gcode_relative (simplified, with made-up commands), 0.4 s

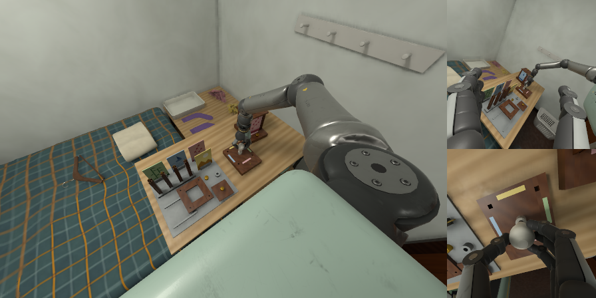R 530 -472 116, -1 0 -100, -26 -97 0, 37, tips 0 -27 144, 23 17 145, 0 27 147, -23 15 145. L 374 317 579, 51 -85 -9, -78 -51 38, 126, tips 0 76 145, 23 -74 147, 0 -74 147, -23 -74 147. Base. Head -35 53. Camera 115 -42 868, 49 -34 -80, -57 -82 0

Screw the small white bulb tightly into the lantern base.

T1 G91 G1 X0.0 Y0.1 Z-10.0 A0.0 B0.0 C0.0 S21.9
